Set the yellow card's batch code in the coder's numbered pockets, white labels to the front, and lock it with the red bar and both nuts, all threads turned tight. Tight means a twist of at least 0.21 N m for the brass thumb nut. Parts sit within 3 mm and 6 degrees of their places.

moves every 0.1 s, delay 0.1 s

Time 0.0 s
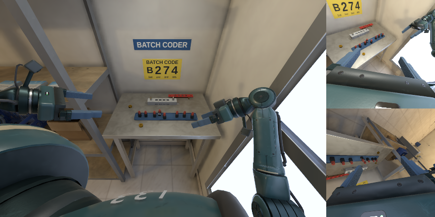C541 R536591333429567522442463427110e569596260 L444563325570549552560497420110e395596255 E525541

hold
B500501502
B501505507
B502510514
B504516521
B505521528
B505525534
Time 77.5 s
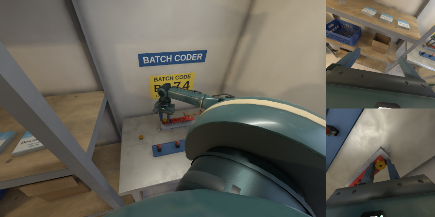C538 R503632383501600500404501526034e564571340 L392562202470549581593497536110e447595136 E451539

R500500500500445500500
R500500500500449500500
R500500500499468500500
R499499500500487500500
hold
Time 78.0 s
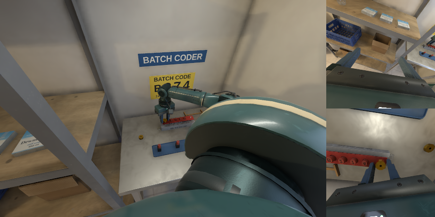C538 R503632384501600500418501443034e564569341 L392562202470549581593497536110e447595136 E451539

R500501500500500500500
hold
R500500500
R500499500500500500492
hold
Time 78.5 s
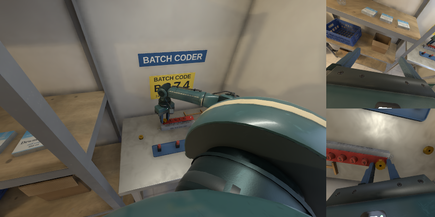C538 R503632383501600500418501442033e564569341 L392562202470549581593497536110e447595136 E451539

R500500500500500500492
hold
R500500500500500500492
hold
R500500500500504500500
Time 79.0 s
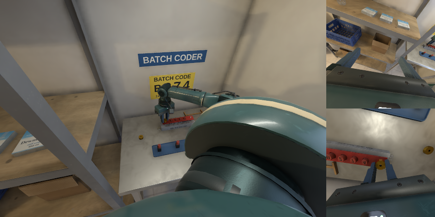C538 R503632384501600500418501442025e564569341 L392562202470549581593497536110e447595136 E451539

R500500500500522500500
R500500500500542500500
R500500500500552500500
R500500500500554500500
R500500500500555500500
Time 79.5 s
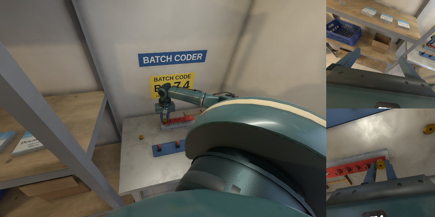C538 R503632384501600500400501498025e564570341 L392562202470549581593497536110e447595136 E451539

R500500500500555499500
R500500500500554499500
R500500500500554499500
R500500500500555499500
R500500500500555499500
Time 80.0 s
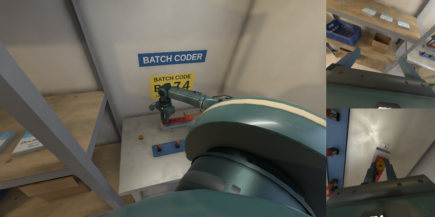C538 R503632384501600499435501576025e563573340 L392562202470549581593497536110e447595136 E451539

R500500500500555499500
R500500500500554499500
R500500500500554500500
R500500500500555500500
R500500500500555500500
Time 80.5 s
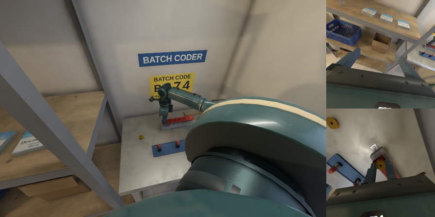C538 R503632383501600499536500593025e562578337 L392562202470549581593497536110e447595136 E451539

R500500500500554499500
R500500500500554499500
R500500500500555500500
R500500501500555500500
R500500501500554500500
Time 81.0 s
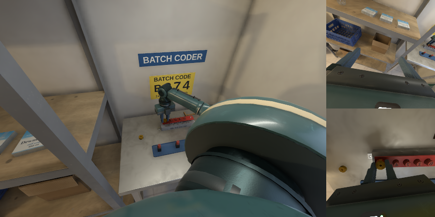C538 R503632383500600499598500521025e559584334 L392562202470549581593497536110e447595136 E451539

R500500501500554499500
R500500501500555499500
R500500501500555499500
R500500501501555499500
R501500501501554499500
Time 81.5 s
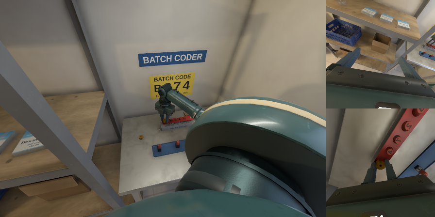C538 R503632383500600499578499438025e555590331 L392562202470549581593497536110e447595136 E451539

R501500501500554499500
R501500501500555500500
R501500501500551500500
R501500501500533499500
hold
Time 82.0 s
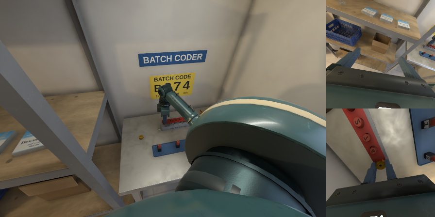C538 R503632383500600499487499401025e547598326 L392562202470549581593497536110e447595136 E451539

hold
hold
R501500501500500500510
R501500501500500500509
hold
hold
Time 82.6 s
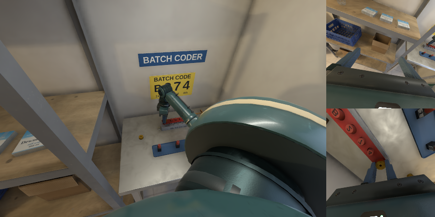C538 R503632383500600499482499402025e546598326 L392562202470549581593497536110e447595136 E451539

hold
hold
hold
R499500499
R499500499500487500500
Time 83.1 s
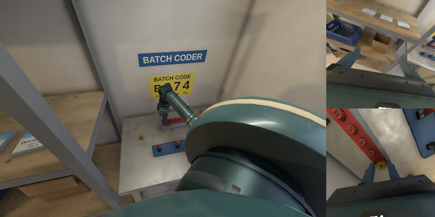C538 R503632384500600499482500402034e546598326 L392562202470549581593497536110e447595136 E451539

R499500499500467500500
R500500500500451500500e517486509
R500500500500446500500
R501500500500446500500
R500500500500446501500
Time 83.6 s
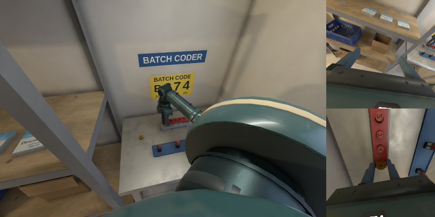C538 R503633383501600500558499418034e553592330 L392562202470549581593497536110e447595136 E451539

R500500500500446501500
R500500500499446500500
R500500500499445500500
R499500500500445501500
R500500500500446501500
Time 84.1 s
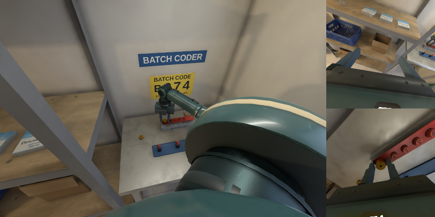C538 R503633383501600499600499503034e559585334 L392562202470549581593497536110e447595136 E451539

R500500500500446500500
R500500500500446500500
R500500500500446500500
R500499500500446500500
R500500500499445500500
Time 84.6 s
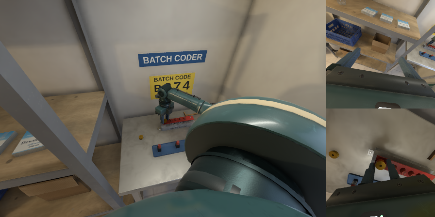C538 R503633383501600500554500584034e562579337 L392562202470549581593497536110e447595136 E451539

R500500500500445500500
R500500500500446501500
R500500500500446501500
R500500500499446500500
R499499500500446500500
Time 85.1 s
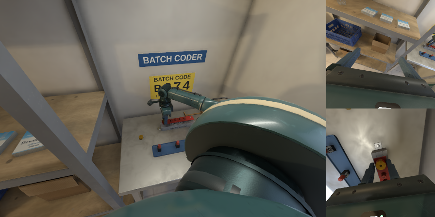C538 R503633383501600499460501591034e563574339 L392562202470549581593497536110e447595136 E451539

R500500500500445500500
R500500500500445500500
R500500500500446501500
R500500500500446501500
R500500500500445500500
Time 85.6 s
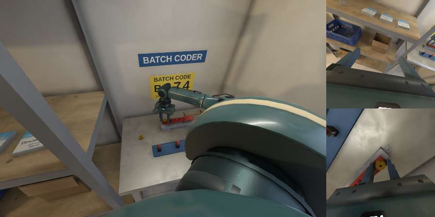C538 R503633383501600500404501527034e564571340 L392562202470549581593497536110e447595136 E451539

R500500500500445500500
R500500500500446500500
R500500500500458500500
R500500500500478500500
R500500500
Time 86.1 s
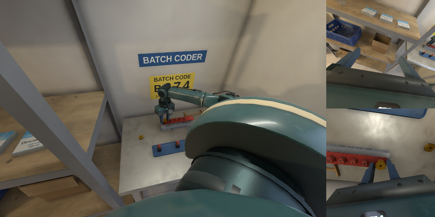C538 R503633383501600500417501444034e564569341 L392562202470549581593497536110e447595136 E451539

hold
hold
R500500500500500500492
hold
R500500500499500500492
R500500500499500500492
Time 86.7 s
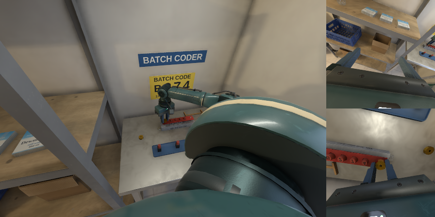C538 R503633383501600500418501442026e564568341 L392562202470549581593497536110e447595136 E451539

hold
R500500500500500500492
R500500500500512500500
R500500500501533500500
R500500500501548500500
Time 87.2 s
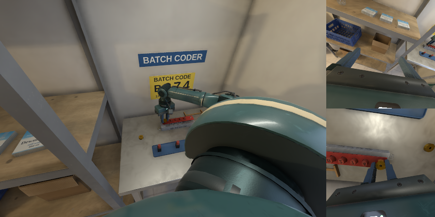C538 R503633383501600499408501461025e564569341 L392562202470549581593497536110e447595136 E451539

R500500500500554500500
R500500500500555500500
R500500500500554499500
R500500500500554499500
R500500500500555499500
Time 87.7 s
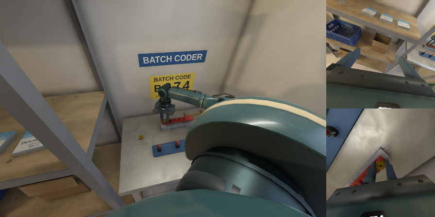C538 R503633383500600500416501554025e564572340 L392562202470549581593497536110e447595136 E451539

R500500500500555499500
R500500500500554499500
R500500500500554499500
R500500500500555499500
R500500500500555499500
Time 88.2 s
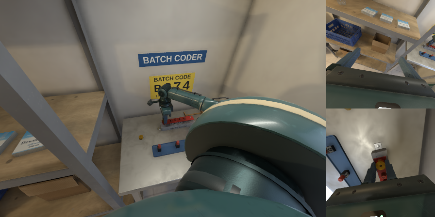C538 R503633383501600500498500600025e563576338 L392562202470549581593497536110e447595136 E451539

R500500500500554500500
R500500500500554500500
R500500500500555500500
R500500500500555500500
R500500500500554499500
